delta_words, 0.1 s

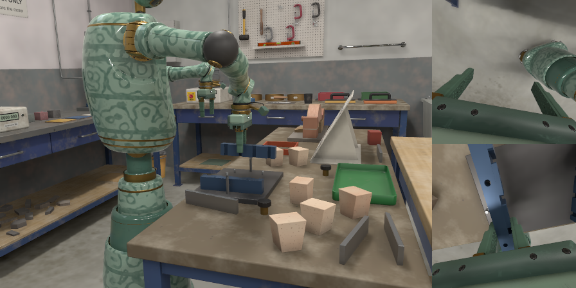R 79 264 1250, -1 100 0, -35 -1 -94, 25. L -50 208 1851, 0 100 -1, -36 0 -93, 110. Base. Camera 368, -1 19 98, 100 3 0

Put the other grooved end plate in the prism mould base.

R left 2 down 21 near 6 tipright 1 close 25 L down 1 away 1 B500500500
